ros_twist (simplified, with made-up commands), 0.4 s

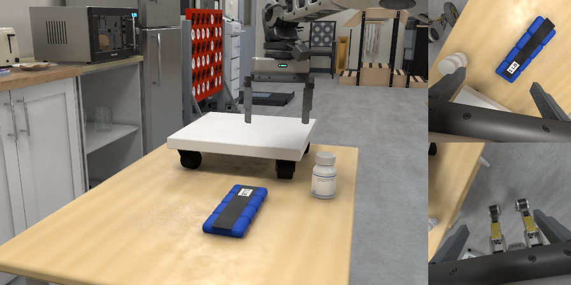R 340 25 300, 0 0 -100, 0 -100 0, 110. L 283 521 193, -7 6 -100, 36 93 4, 110. Camera -469 1044 396, 86 -43 -27, -45 -89 0

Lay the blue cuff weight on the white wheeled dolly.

right_twist: {linear: {x: 0.000, y: 0.000, z: 0.000}, angular: {x: 0.00, y: 0.00, z: 0.00}}
right_gripper: {position: 0.110}
left_twist: {linear: {x: -0.004, y: 0.125, z: -0.174}, angular: {x: 0.06, y: 0.15, z: -0.58}}
left_gripper: {position: 0.110}
